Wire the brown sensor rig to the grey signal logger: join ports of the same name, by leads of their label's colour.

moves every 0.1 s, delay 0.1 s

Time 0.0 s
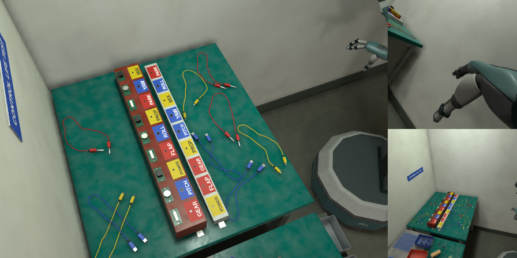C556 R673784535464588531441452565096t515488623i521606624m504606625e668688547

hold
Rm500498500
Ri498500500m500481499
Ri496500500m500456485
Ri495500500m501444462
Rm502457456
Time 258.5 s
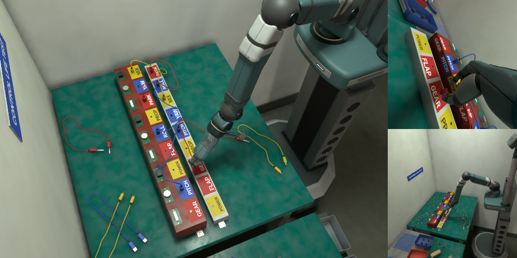C556 R501784407473596504442487420015t515526625i515568625m506544577e554656451

R505472499
R503483500m500500498
hold
hold
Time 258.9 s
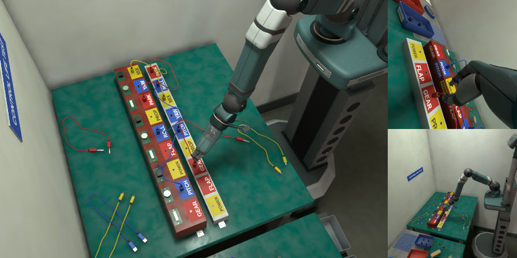C556 R503775407473596504442487420015t515526625i515567625m506544575e558647453

hold
R508492505502497501500
R517486513504495503500
R527490521504494503500
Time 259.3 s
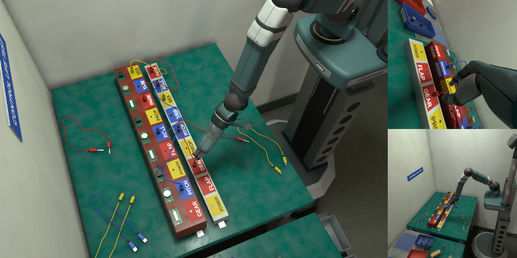C556 R505773409472596505445488418015t515526625i515567625m506544574e559645454

R535499527505494503500
R538506530505494503500
R538510531505494503500
R537513530505494503500
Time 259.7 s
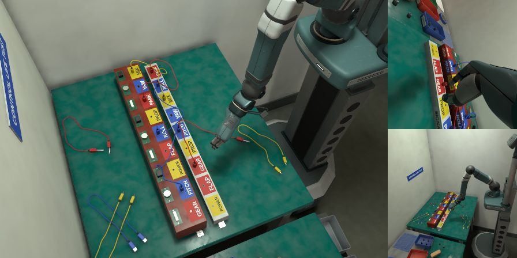C556 R520773421466594508453491412015t515526625i515567625m506544574e563639456

R537516530505494503500
R536518529505494503500
R535520528505494503500
R533523526505494503500
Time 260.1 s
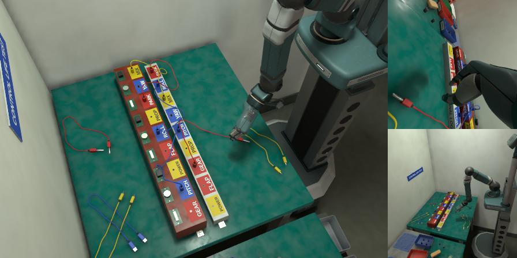C556 R536780434460591511462495408015t515526625i515567625m506544574e561642454

R529525523504494503500
R522526517504495502500
R514524512503496502500
R506514506
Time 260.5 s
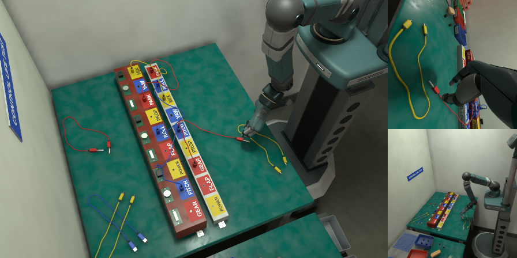C556 R547790443456589513470499405015t515526625i515567625m506544574e557656448

R502505502501499500500
hold
hold
R494505497500501500500
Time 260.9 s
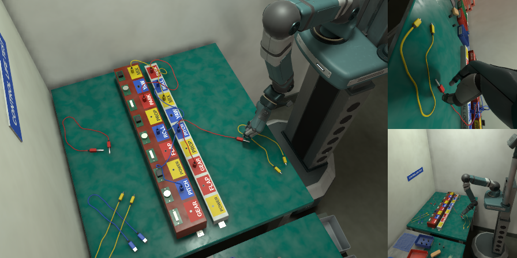C556 R548793444455588514471500404015t515526625i515567625m506544574e555661447

R489511495499502500500
R489515496
R492516497500501500500
R495516498
